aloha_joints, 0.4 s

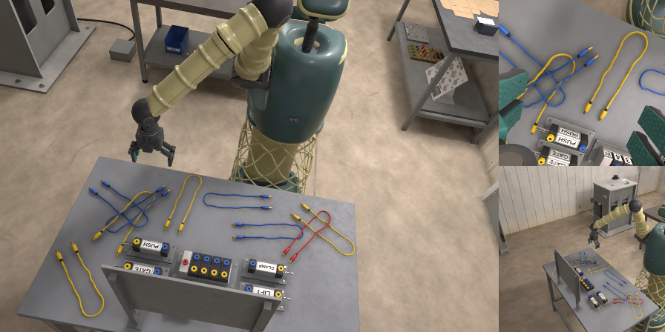R joints 151 -7 -46 121 35 -48 -66, 521 -518 267, 0 0 -100, 0 100 0, 112. Torso joints 665. Base. Camera 1301 -243 1299, -61 5 -79, -6 99 11
[2.634, -0.127, -0.808, 2.108, 0.610, -0.846, -1.144, 1.00, 0.665, 0.000, 0.000, 0.000]

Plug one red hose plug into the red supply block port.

[2.637, -0.132, -0.812, 2.108, 0.609, -0.853, -1.144, 1.00, 0.639, 0.000, 0.000, 0.000]
